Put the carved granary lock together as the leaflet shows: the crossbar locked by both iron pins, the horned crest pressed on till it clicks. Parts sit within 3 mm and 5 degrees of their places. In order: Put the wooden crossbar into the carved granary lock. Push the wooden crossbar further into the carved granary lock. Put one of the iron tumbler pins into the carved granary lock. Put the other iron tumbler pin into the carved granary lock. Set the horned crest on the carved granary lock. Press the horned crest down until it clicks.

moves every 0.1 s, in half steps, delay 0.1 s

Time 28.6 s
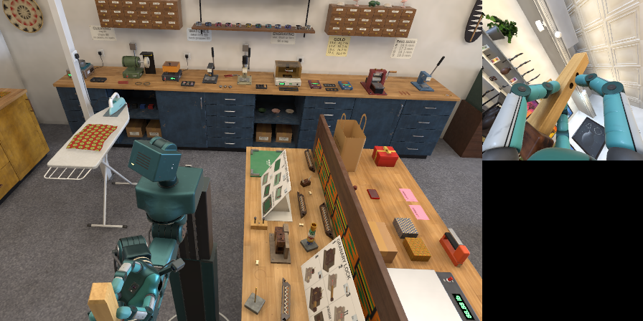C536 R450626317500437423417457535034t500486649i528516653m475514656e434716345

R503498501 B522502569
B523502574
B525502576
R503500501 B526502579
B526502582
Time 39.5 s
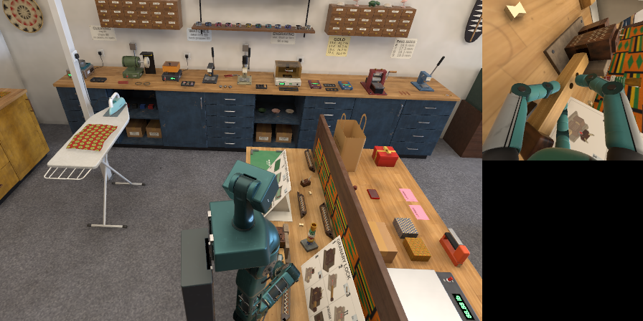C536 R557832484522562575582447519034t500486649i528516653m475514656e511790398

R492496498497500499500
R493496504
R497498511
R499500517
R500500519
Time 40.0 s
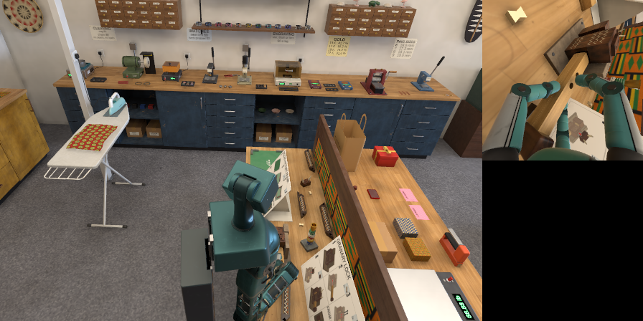C536 R556831485523563575582447520034t500486649i528516653m475514656e511790398

R501500525
R501498532
R502498534
R500500535
R500500535
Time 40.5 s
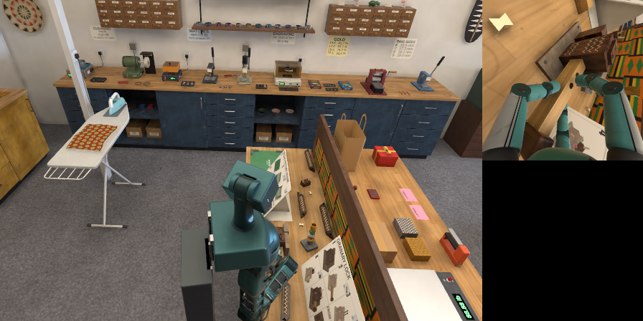C536 R556831493523563574582447520034t500486649i528516653m475514656e515790402

R501498537
R501498532
R501500525
R500498516
hold
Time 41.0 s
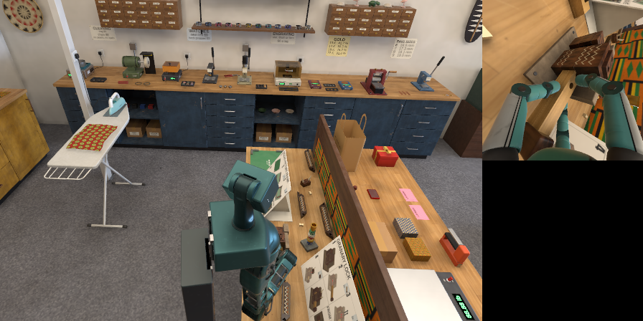C536 R556831501523563575582447520034t500486649i528516653m475514656e519790407

hold
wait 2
Rt500495503m507496498
R500496500t500498501m502499499
R500494500t500500499m499500500
R500490500t500502498i501501500m498501500
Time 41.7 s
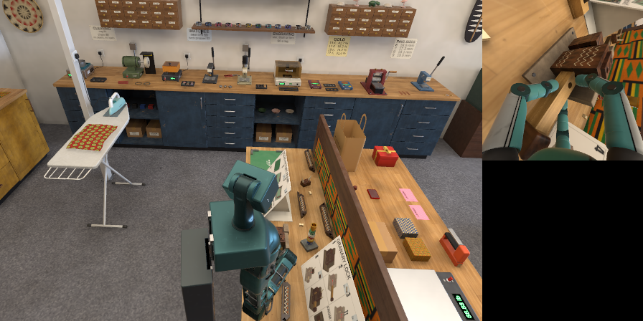C536 R556831501523563575582447520036t500482651i528516653m476514656e520790408

R500480500t500501499i502501500m497501500
R500468500t500499500i503502500m498501500
R500456500t500492501i505503500m495503499
R500452496t500487502i506503500m494503498
R495462484498502497500t500487502i503502500m497502497
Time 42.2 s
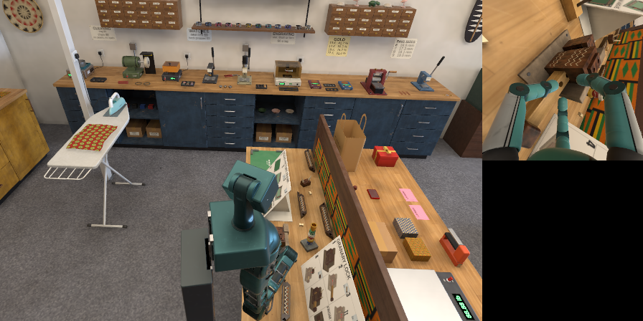C536 R556824501523563575582447520041t500482650i531518653m472516656e520790408

R488478468495506491500t500491502i500500499m500500498
R481492444491508485500i497498499m502499498
R476498426488510479500i496498500m502499499
R474504418487512478500t500499500i496498500
R472512419485512479500t500499500i496498500
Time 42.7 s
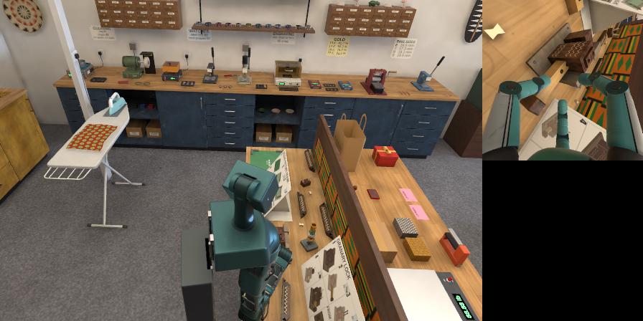C536 R553819490533564569578440519052t500468652i532518652m471517653e514790400

R476526437484508481500
R483540459484506484500
R494554483486506485500
R503562498488506484500
R509554511492504486500
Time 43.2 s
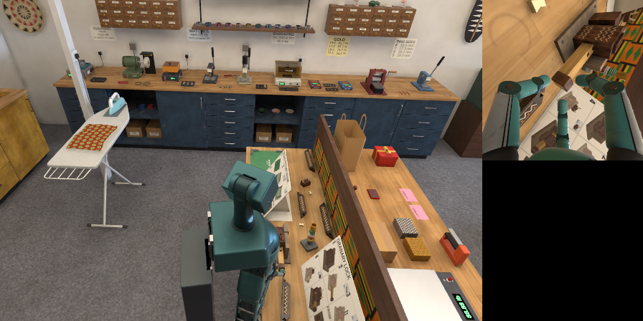C536 R548827476549566557568430522049t500468652i528516652m471517653e510788386

R512538521494504490500
R509518527
R504504530
R502498531
R500498531
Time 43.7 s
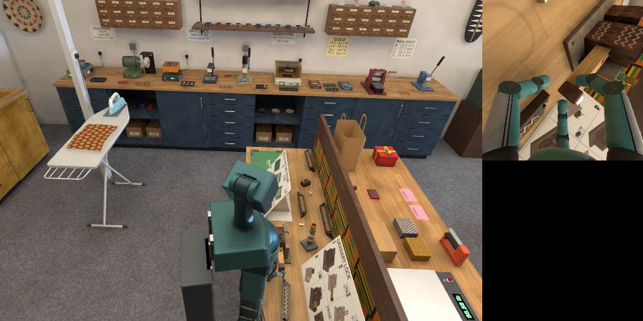C536 R551835481556564552563426524049t500468652i528516652m471517653e513789391

R500498531
R500496531m501499499
R500496528
R501496525
Rm501499500
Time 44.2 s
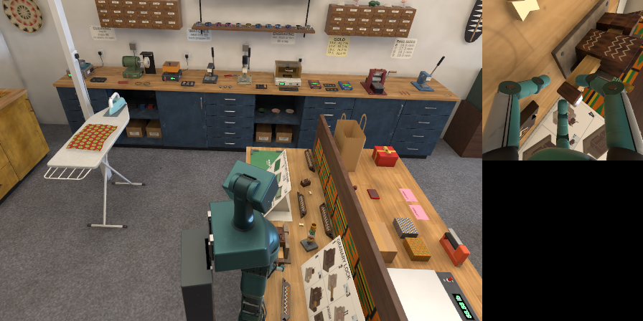C536 R551835489556564552563426524049t500468652i528516652m471517652e515790399

R500500504
hold
hold
hold
hold
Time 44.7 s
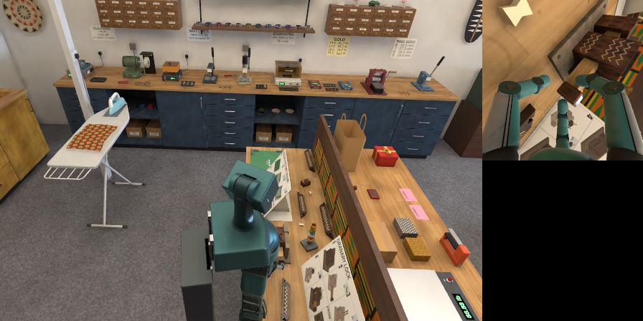C536 R551835490556564553563426524049t500468652i528516652m472516652e515790400

hold
R499500503
R499500505
hold
R501500502
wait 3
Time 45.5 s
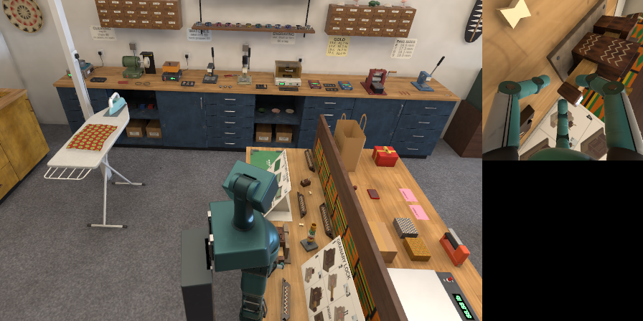C536 R551835491556564553563426524049t500468652i528516652m472516652e515790401

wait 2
R497488488502498499500t500505500i496498500m504498500
R493476476500496496500m500500501
R481460476497488490500t500505500i496498500m499500500
R468450486492476484500t500503500i496498500
R463450504490468476500t500508497i490494496m512493495
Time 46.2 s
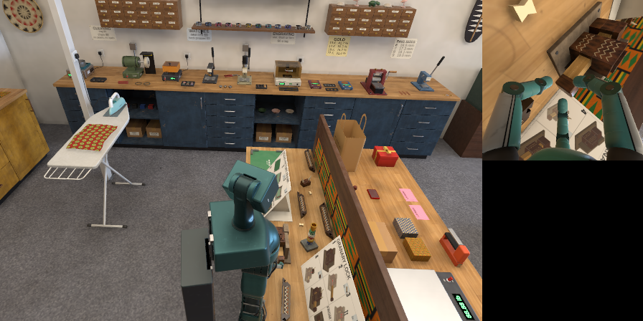C536 R548828487555562555558424529042t500473652i525514652m473516653e515790397

R464456526489464469500t500501500i499499500m502499500
R465468551487460466500i500500501m503498501
R467478573486458462500t500504499i495497499m505497499
R469490593485456460500t500517493i480488489m520489490
R472496605485452460500t500502500i498499499m503498499
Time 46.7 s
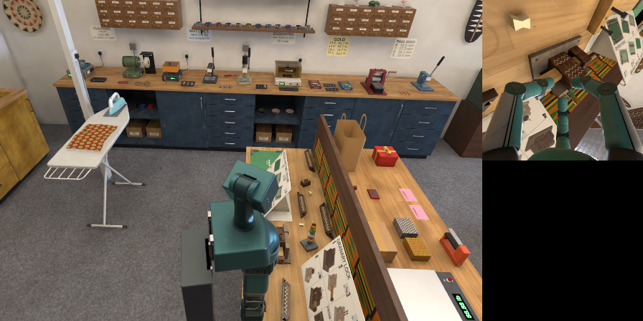C536 R539819499551553568518416552028t500478651i519511651m480512651e516790404

R472500610484450461500t500493503i507504503m495503503
R472498610481448460500
R469494605481448460500t500494502
R469488600482448462500i503502501
R469486596484448461500
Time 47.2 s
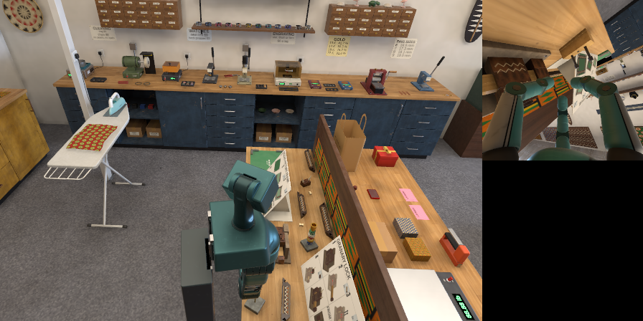C536 R531818528535549580462429560033t500475653i521512652m479512652e513787426

R471488592484448461500
R477496582484456465500
R482502571487464470500
R491510552493476481500
R499514533497488490500
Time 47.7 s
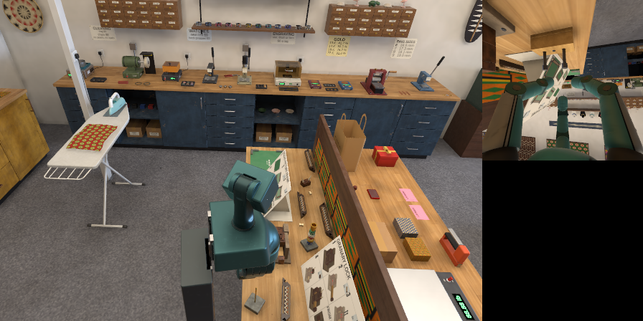C536 R524817550517553583422455545034t500475653i522513652m478512652e510779444

R502512515
hold
hold
hold
R500500500
hold
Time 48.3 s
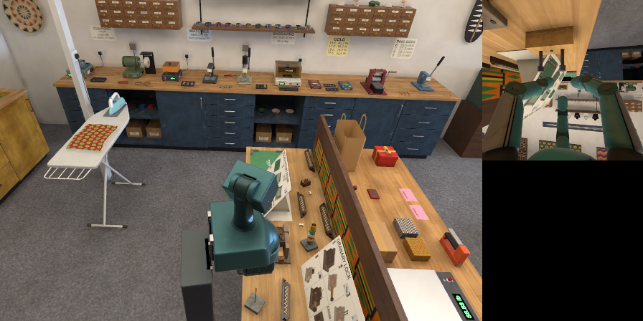C536 R524819553516553583420457543034t500475653i522513652m478512652e509777448

hold
R503510510
R505522520
R507530531
R508534537
R508528533
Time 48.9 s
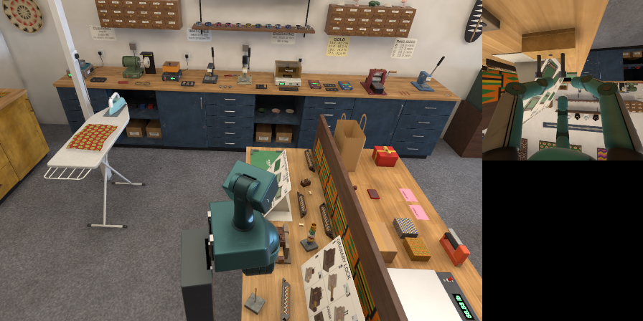C536 R525824558516553583420457543034t500475653i522513652m478512652e509774452

R505518525
R503508512
hold
hold
hold
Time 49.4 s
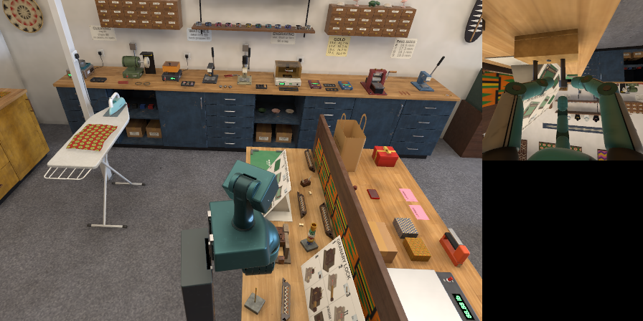C536 R526827563516553583420457543034t500475653i522513652m478512652e509767460

Rt500510500i491495500
Rt500511500i490494500
Ri491495500
hold
Rt500503499i496498499
